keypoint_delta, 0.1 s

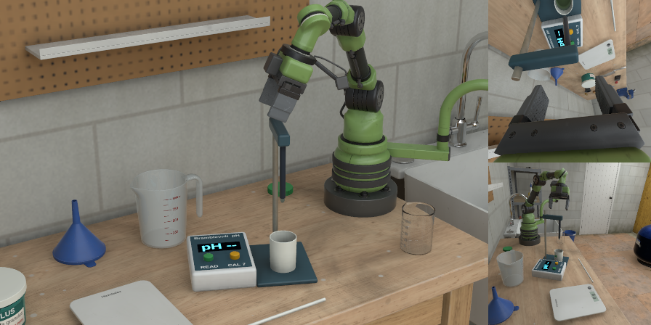R 52 489 1493, -41 91 -6, 16 0 -99, 80. Camera 849, 0 38 93, 100 1 0

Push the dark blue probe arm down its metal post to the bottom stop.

R500500501499500498499499498
